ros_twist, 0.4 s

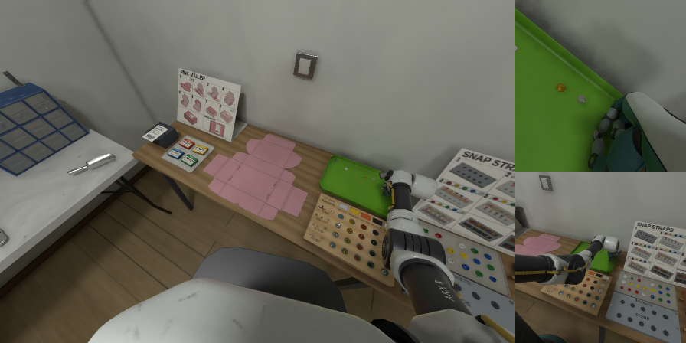R 587 -481 800, 0 1 -100, 96 -29 0, 4, tips 18 33 106, 18 59 108, 7 44 70, -10 40 62, -21 39 56. Base. Camera 69 10 1498, 58 13 -80, 20 -98 -1

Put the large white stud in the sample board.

twist: {linear: {x: 0.000, y: 0.001, z: 0.021}, angular: {x: 0.00, y: 0.00, z: 0.00}}
gripper: {position: 0.000}
thumb: {thumb_x: 0.000, thumb_y: 0.000, thumb_z: 0.000}
index: {index_x: 0.000, index_y: 0.000, index_z: 0.000}
middle: {middle_x: 0.000, middle_y: 0.000, middle_z: -0.007}
ring: {ring_x: 0.000, ring_y: 0.000, ring_z: -0.006}
little: {little_x: -0.002, little_y: -0.001, little_z: -0.003}
cmd_vel: {linear: {x: 0.000, y: 0.000}, angular: {z: 0.000}}
